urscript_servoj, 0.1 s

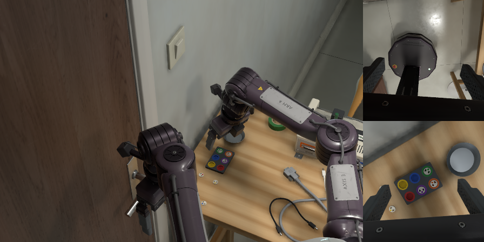R joints 105 59 -107 57 -75 5 103, 600 -535 96, 27 -7 -96, -24 -97 0, 97. L joints 166 -12 -138 76 -17 85 -154, 436 -81 386, 0 0 -100, 0 -100 0, 110. Torso joints 626. Camera -73 463 1439, 44 -53 -73, -79 -61 -4
servoj([1.8266, 1.0310, -1.8607, 0.9969, -1.3033, 0.0870, 1.7907]) # right
rq_move(30) # right
servoj([2.8897, -0.2016, -2.4060, 1.3284, -0.2990, 1.4882, -2.6830]) # left
rq_move(0) # left
set_torso([0.626])

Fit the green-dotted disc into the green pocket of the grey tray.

servoj([1.8868, 1.0753, -1.8749, 1.0900, -1.3413, 0.0704, 1.8294]) # right
rq_move(0) # right
servoj([2.8881, -0.2030, -2.4076, 1.3253, -0.2984, 1.4892, -2.6836]) # left
